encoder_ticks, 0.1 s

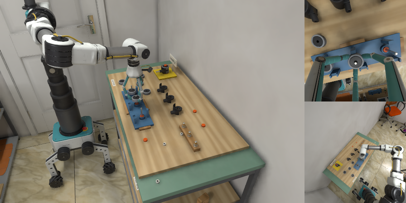R joints 104 78 -115 103 -91 75 -21, 443 -407 84, 0 0 -100, -70 -71 0, 43, tips 0 -26 199, 24 14 199, -25 15 199. Torso joints 335. Base. Camera 256 -1400 782, 22 78 -59, 96 -29 -3
3228,2939,735,3216,1010,2905,1806,43,0,-26,199,24,14,199,-25,15,199,335,0,0,2048

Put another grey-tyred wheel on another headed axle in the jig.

3220,2937,733,3213,1007,2895,1805,28,0,-11,195,3,2,191,-2,2,192,335,0,0,2048
